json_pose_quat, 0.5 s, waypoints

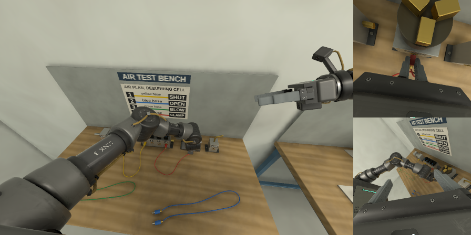R 452 -203 548, 21 88 -44, 82 -40 -41, 110. L 599 -28 53, 45 1 -89, 0 -100 -1, 14. Base. Camera 130 9 737, 75 8 -66, 11 -99 0
{"right": {"position": [0.452, -0.203, 0.548], "rotation": [0.418, -0.769, -0.356, -0.328], "gripper": 0.110}, "left": {"position": [0.599, -0.028, 0.053], "rotation": [0.003, -0.973, 0.001, -0.230], "gripper": 0.014}, "base": [0.000, 0.000, 0.000]}

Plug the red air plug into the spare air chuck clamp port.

{"right": {"position": [0.455, -0.204, 0.546], "rotation": [0.418, -0.769, -0.355, -0.328]}, "left": {"position": [0.607, -0.028, 0.053], "rotation": [0.001, -0.971, -0.004, -0.239], "gripper": 0.001}}
